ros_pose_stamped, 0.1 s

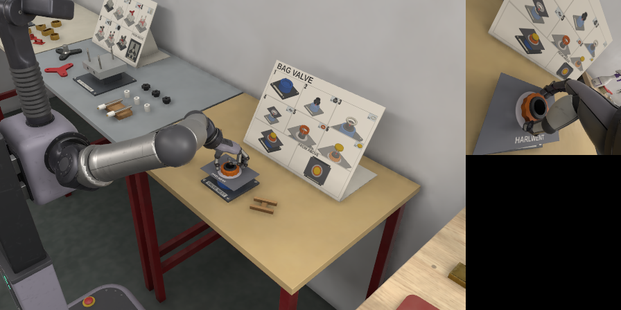R 486 -223 917, 1 0 -100, 87 -49 0, 61, tips 13 3 104, 20 76 105, 5 76 105, -9 34 56. Base. Camera -224 -1060 1766, 53 61 -59, 75 -66 -1
pose: {position: {x: 0.4858, y: -0.2226, z: 0.9167}, orientation: {x: -0.864, y: -0.503, z: -0.003, w: 0.000}}
gripper: {position: 0.0608}
thumb: {thumb_x: 0.0128, thumb_y: 0.0027, thumb_z: 0.1042}
index: {index_x: 0.0195, index_y: 0.0764, index_z: 0.1053}
middle: {middle_x: 0.0053, middle_y: 0.0758, middle_z: 0.1050}
ring: {ring_x: -0.0086, ring_y: 0.0336, ring_z: 0.0556}
base: {forward: 0.0000, left: 0.0000, turn_left: 0.000}

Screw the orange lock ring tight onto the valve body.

pose: {position: {x: 0.4846, y: -0.2224, z: 0.9165}, orientation: {x: -0.871, y: -0.492, z: 0.001, w: -0.001}}
gripper: {position: 0.0518}
thumb: {thumb_x: 0.0127, thumb_y: 0.0087, thumb_z: 0.1042}
index: {index_x: 0.0195, index_y: 0.0714, index_z: 0.1053}
middle: {middle_x: 0.0053, middle_y: 0.0710, middle_z: 0.1050}
ring: {ring_x: -0.0088, ring_y: 0.0336, ring_z: 0.0552}
base: {forward: 0.0000, left: 0.0001, turn_left: 0.000}
